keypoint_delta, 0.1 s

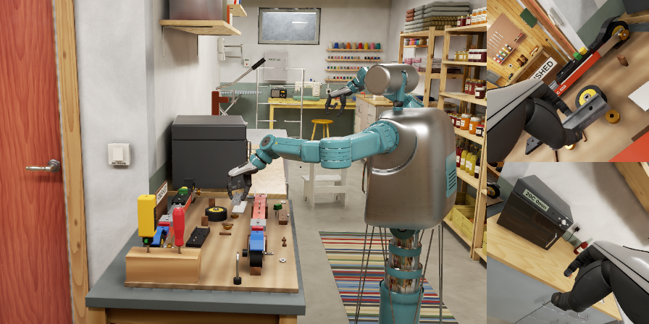R 430 277 2427, -17 98 5, -94 -18 30, 21, tips 15 22 125, 15 72 126, 6 44 74. L -17 501 1749, -9 100 0, 99 9 -6, 14, tips 14 -26 124, 15 -64 125, 6 -45 63. Base. Camera 1495, 0 21 98, 100 -1 0

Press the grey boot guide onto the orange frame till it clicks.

R500500500504501499496499501t500500500i500500500m500500500 L519496464488499500516502498t503476492i504524491m500500500 B500500500
